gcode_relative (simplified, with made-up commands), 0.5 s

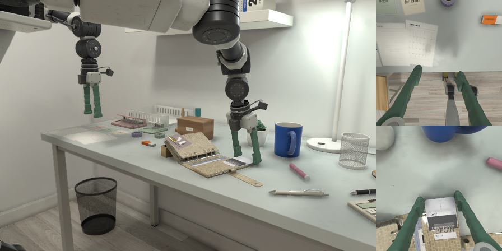R 745 -334 21, 25 -4 -97, -16 -99 -1, 72. L 480 234 137, 0 0 -100, -9 -100 0, 83. Camera -91 -869 346, 70 68 -22, 70 -71 0

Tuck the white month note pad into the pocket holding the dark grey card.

T1 G91 G1 X-6.7 Y1.0 Z0.2 A-0.1 B-0.1 C0.0 S67.7
T2 G91 G1 X0.0 Y0.1 Z0.0
